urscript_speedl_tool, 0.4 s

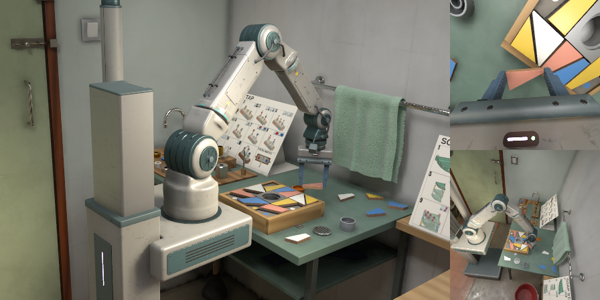R 312 619 1671, 1 100 0, -99 1 17, 66. Base. Camera 717, 1 29 96, 100 -3 0

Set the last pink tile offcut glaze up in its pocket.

speedl(in_tool([0.039, 0.258, -0.006, -0.01, 0.00, 0.91]), a=5)
rq_move(110)
set_base([0.000, 0.000, 0.000])
